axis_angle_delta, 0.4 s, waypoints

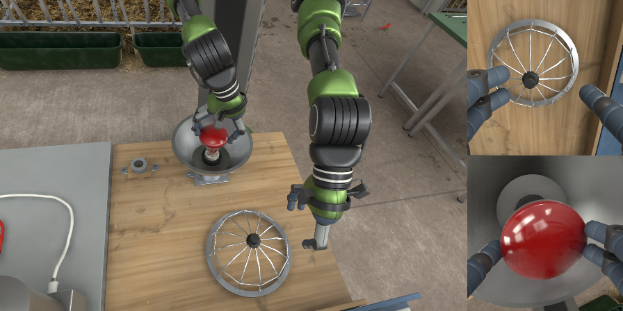R 546 136 169, 1 -19 -98, 10 -98 19, 72, tips 0 -46 145, 12 43 147, -12 43 147. L 750 384 213, 0 -1 -100, 92 38 0, 63, tips 0 41 145, 12 -40 147, -12 -40 147. Base. Camera 1019 250 715, -61 -7 -79, -26 96 12

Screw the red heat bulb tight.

right position: 0.2 0.1 -0.1; rotation: 0.01 -0.01 -1.00 49.5; gripper: 5.7; thumb: 0.0 1.0 0.0; index: 0.0 -0.6 0.0; middle: 0.0 -0.5 0.0
left position: 0.0 0.0 0.0; gripper: 6.4; thumb: 0.0 0.0 0.0; index: 0.0 -0.1 0.0; middle: 0.0 -0.1 0.0
base: 0.0 0.0 0.0
